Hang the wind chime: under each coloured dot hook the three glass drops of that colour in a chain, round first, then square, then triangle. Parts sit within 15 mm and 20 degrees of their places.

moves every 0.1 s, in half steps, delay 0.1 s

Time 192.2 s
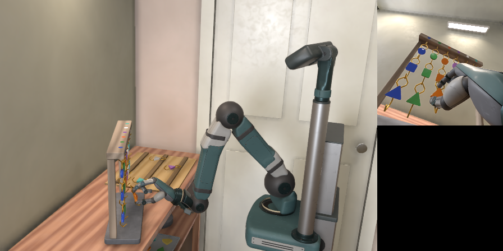C517 R461674589409527468466408520016t515526624i515568625m506544568e542601607

R483514500503502510500
R485518501502502513500
R489518500502502513500
R492516499502502511500
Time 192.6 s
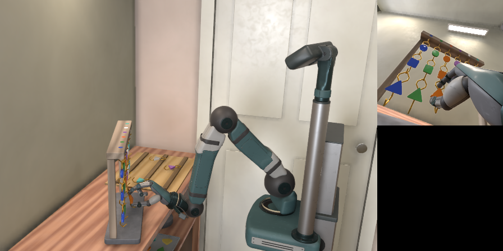C517 R457676589407523470471406519016t515526624i515568625m506544568e536606607

R494510500501502509500
R498506499
hold
R500500500500500500500
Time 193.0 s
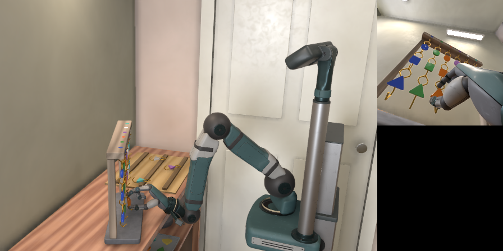C517 R456678589406517471477404518016t515526624i515568625m506544568e531611606

hold
Rt499504499
hold
Rt499502500i500498500
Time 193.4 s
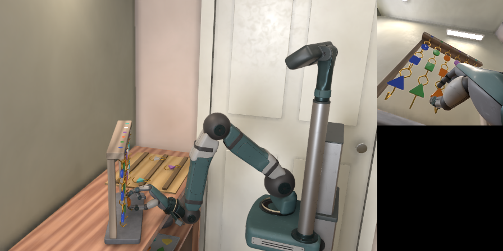C517 R456678589406517471477404518016t515526624i515568625m506544568e531611606

Rt501500500i500501500
Rt501498500i500502500
Rt501496500i500504500
Rt500497500i500503500
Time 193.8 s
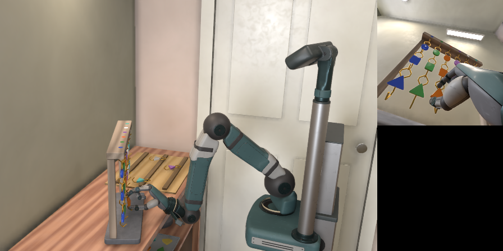C517 R456678589406517471477404518018t515524625i515570625m506544568e531611606

hold
Rt500499500m500500503
Rm500499504
R504498499m500499505
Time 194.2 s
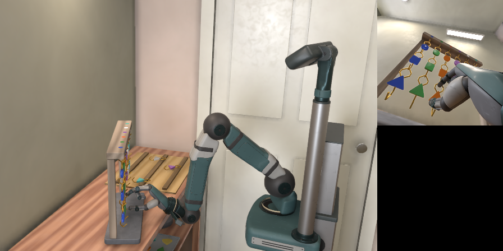C517 R456678589406517471477404518022t515522625i515572626m506544570e531611606

R512494496
R524490492501498498500
R536488487501496496500
R550492486500494494500
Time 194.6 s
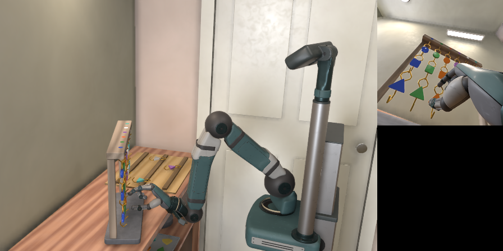C517 R460677588407518470476405517021t515522625i515573626m506543574e534608605

R557500482501494490500
R555504483502494488500
R541504487501496490500
R524502492502498494500
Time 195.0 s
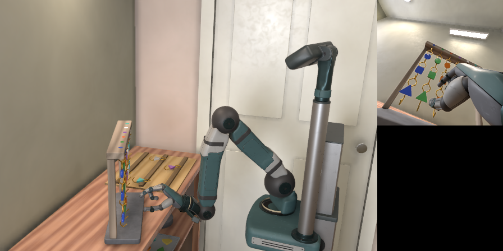C517 R470677585409525467469406515021t515522625i515573626m506543574e538604604

hold
R503500499
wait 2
R499500502t500499500
R494500517501504496500i500501500
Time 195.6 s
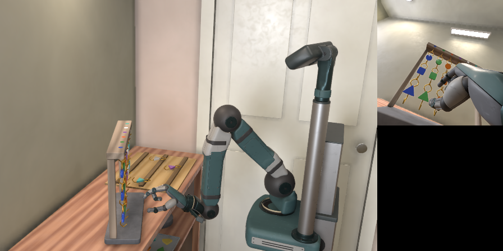C517 R472678584410526466467407514021t515522625i515573626m506543574e540603604

R487500536503510491500
R481498561507516486500
R474500584509522480500
R472500609511528474500
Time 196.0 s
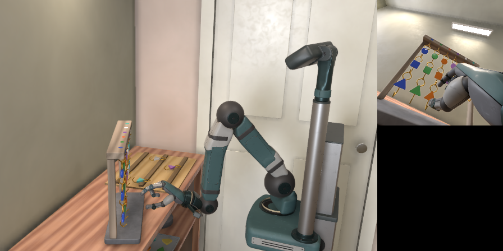C517 R468678596410536477460409514023t515521625i515573626m506543574e545599610

R476500627513532469500
R487498638515532465500
R499498640514532460500
R516496639515532457500
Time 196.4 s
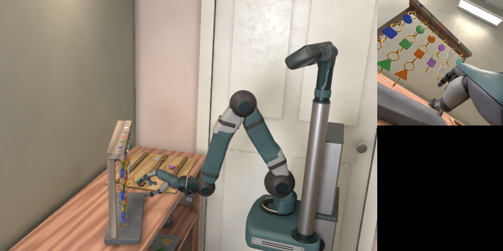C517 R465679619416555497446418516023t515521625i515574626m506543574e555592617

R533496639514530454500
R550496634512528453500
R560498630510526455500
R565496627510526455500
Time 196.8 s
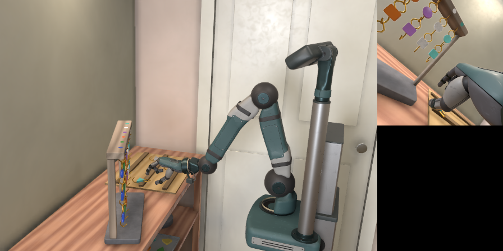C517 R473679646439577518426436522023t515521625i515574626m506543574e574585620

R567496630508524454500
R563496633505522455500
R561498634503520456500
R554496636502518458500
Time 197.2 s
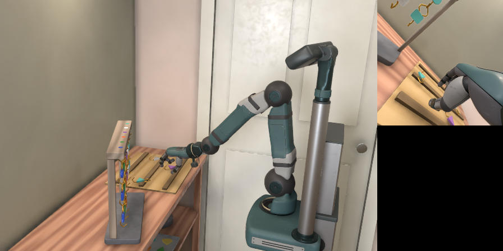C517 R487679672469591529414460533023t515521625i515574626m506543574e586583619

R550496634501516462500
R543502624499512466500
R538508609499510472500
R531516587499506478500
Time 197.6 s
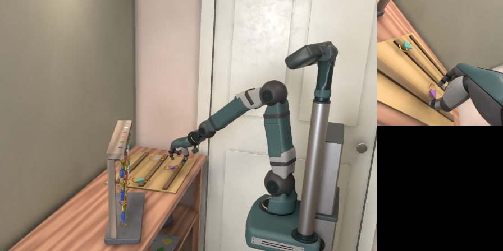C517 R496680696496595530410483541023t515521625i515574626m506543574e583584624

R525522566499504485500
R515524541500502489500
R510520520
R506512508
